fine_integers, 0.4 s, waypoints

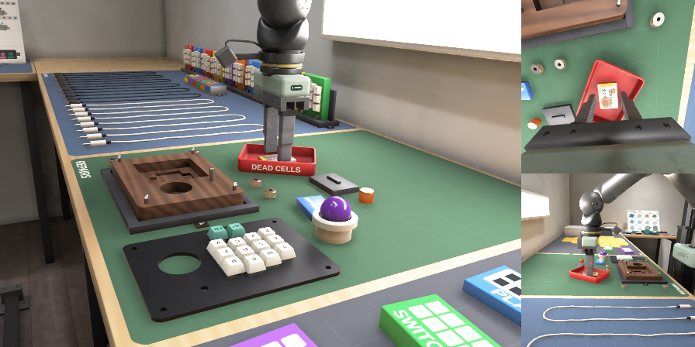R 302 -581 29, 0 0 -100, 100 -7 0, 45. Base. Camera -315 -247 235, 84 -42 -34, -43 -90 3
30189,-58081,2858,-22911,-21458,35,4461,0,0,0

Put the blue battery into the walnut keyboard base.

25157,-57012,4590,-17716,-25928,59,4461,-11,-1,0
